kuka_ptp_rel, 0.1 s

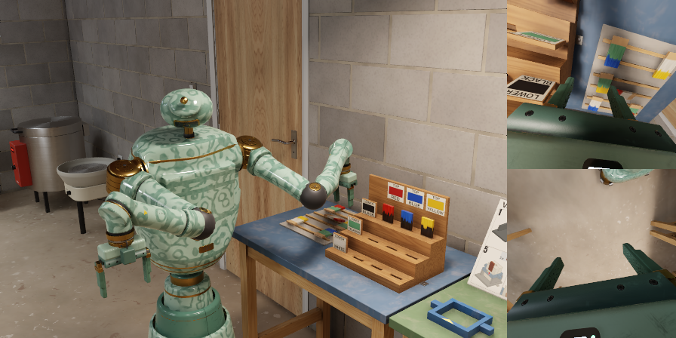R joints 79 -23 61 116 30 158 25, 407 -399 994, 0 0 -100, 0 100 0, 110. L joints 77 6 80 119 -23 -133 19, 252 575 947, 0 11 -99, -100 1 0, 63. Torso joints 291. Base. Camera 1594 -861 1663, -77 57 -29, 60 80 -3

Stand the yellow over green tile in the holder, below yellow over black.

L: PTP_REL {A1 0.40, A2 4.22, A3 2.99, A4 -4.69, A5 -0.52, A6 -0.95, A7 0.13}
